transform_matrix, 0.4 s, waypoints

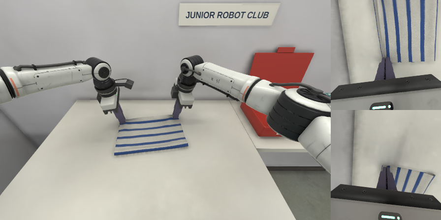R 646 -48 803, 15 15 -98, -98 -14 -17, 2. L 615 192 804, 15 -7 -99, -98 -15 -14, 2. Base. Head 0 40. Camera 155 0 1249, 76 0 -64, 0 -100 0
right matrix: 0.162 -0.975 0.151 0.646 -0.978 -0.138 0.155 -0.048 -0.130 -0.173 -0.976 0.803; gripper: 0.002
left matrix: 0.140 -0.979 0.150 0.615 -0.986 -0.151 -0.067 0.192 0.088 -0.138 -0.986 0.804; gripper: 0.002
base: 0.000 0.000 0.000
head: -0.001 0.701

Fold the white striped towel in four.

right matrix: 0.161 -0.975 0.153 0.647 -0.978 -0.138 0.155 -0.048 -0.130 -0.174 -0.976 0.804; gripper: 0.024
left matrix: 0.142 -0.978 0.150 0.616 -0.986 -0.153 -0.066 0.193 0.088 -0.138 -0.987 0.805; gripper: 0.024
head: -0.002 0.701
